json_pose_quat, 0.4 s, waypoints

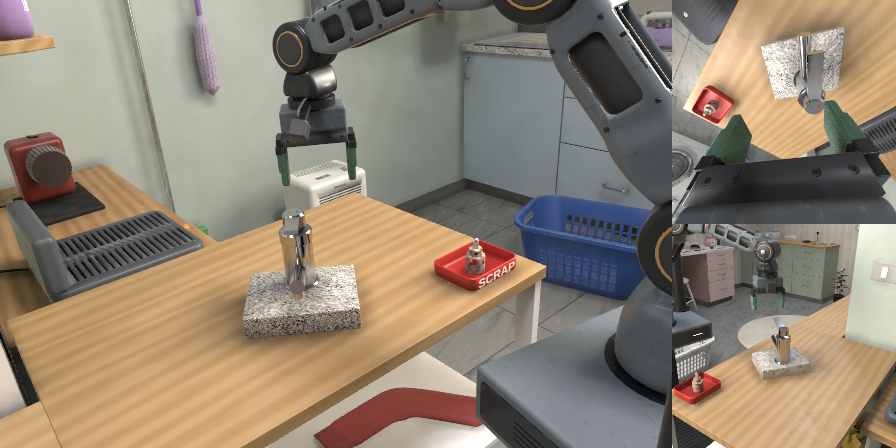R 514 234 256, 0 0 -100, 40 92 0, 90. Camera -257 552 546, 83 -37 -42, -44 -90 -8
{"arm": {"position": [0.514, 0.234, 0.256], "rotation": [0.001, 0.205, 0.979, 0.000], "gripper": 0.090}}

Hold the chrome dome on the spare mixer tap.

{"arm": {"position": [0.456, 0.204, 0.285], "rotation": [-0.002, 0.205, 0.979, -0.002], "gripper": 0.094}}
